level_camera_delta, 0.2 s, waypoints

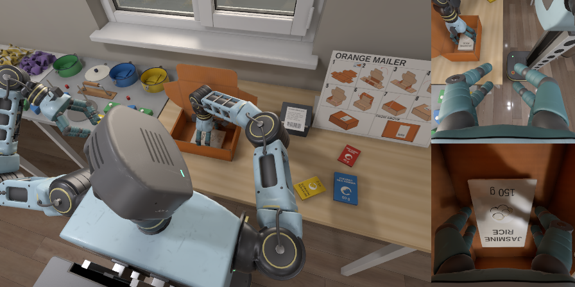R -88 800 607, 0 100 0, -28 0 -96, 102, tips 19 -59 131, 19 59 131, -19 59 131, -19 -59 131. L -427 552 480, 67 71 -21, -30 0 -95, 35, tips 18 25 131, 19 -25 130, -19 -26 131, -19 26 131. Base. Camera 821, -6 81 58, 100 7 0

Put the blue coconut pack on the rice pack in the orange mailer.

R510410490500500500487t500506500i500494500m500495500r500504500 L500500500500500500499t500500500i500500500m500499499r500500500 B500500500
